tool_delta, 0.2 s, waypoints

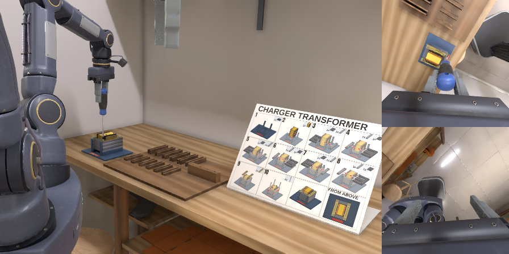R -40 12 614, 0 100 0, 20 0 -98, 110. L -334 256 1414, -3 100 1, -35 0 -94, 31. Base. Camera 493, 1 25 97, 100 -3 0

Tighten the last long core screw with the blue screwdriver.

R500500500 L501500502502500559491 B500500500
